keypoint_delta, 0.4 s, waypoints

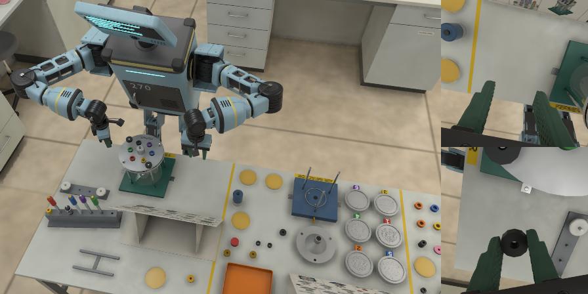R -503 1334 999, 0 100 0, 27 0 -96, 28. L -91 1225 851, 0 100 0, -98 0 20, 45. Base. Camera 1539, 0 81 59, 100 0 0

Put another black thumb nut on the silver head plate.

R542466456504500471501499528 L500500500 B500500500
